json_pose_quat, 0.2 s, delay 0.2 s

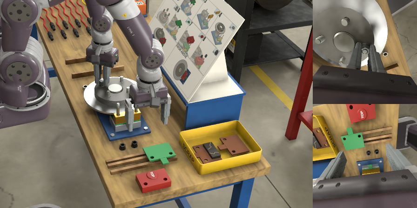R 374 -279 161, 0 0 -100, -100 4 0, 94. L 354 49 100, 0 0 -100, -73 69 1, 19. Base. Camera -112 -1325 1070, 35 72 -59, 91 -40 6
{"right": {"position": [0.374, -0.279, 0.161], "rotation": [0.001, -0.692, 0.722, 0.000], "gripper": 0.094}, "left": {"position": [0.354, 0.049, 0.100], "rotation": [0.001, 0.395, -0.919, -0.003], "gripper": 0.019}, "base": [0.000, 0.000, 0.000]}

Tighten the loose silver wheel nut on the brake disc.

{"left": {"position": [0.354, 0.048, 0.101], "rotation": [0.001, 0.302, -0.953, -0.004], "gripper": 0.000}}
